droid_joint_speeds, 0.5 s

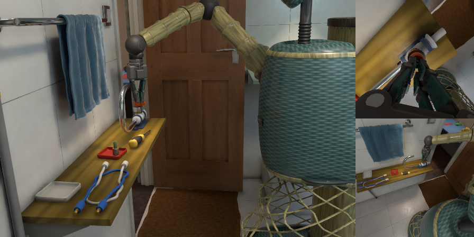R joints 147 44 34 112 -57 -70 -70, 668 -277 128, 0 0 -100, -93 -38 0, 7. Torso joints 407. Base. Camera 573 1246 457, -5 -96 -27, -100 6 -4

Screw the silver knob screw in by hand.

[0.16, -0.31, -0.37, -0.08, 0.34, 0.26, 1.86, 1.00, -0.004, 0.000, 0.000, 0.000]
